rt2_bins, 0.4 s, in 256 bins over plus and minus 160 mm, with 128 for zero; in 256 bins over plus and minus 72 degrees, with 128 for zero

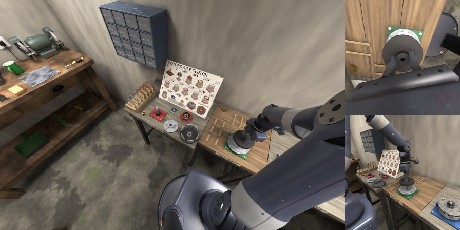R 453 -12 114, 0 0 -100, -89 -45 0, 35. Base. Camera 3 192 715, 49 31 -81, 53 -85 0

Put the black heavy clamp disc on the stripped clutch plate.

0 128 127 121 129 129 128 199 128 128 128
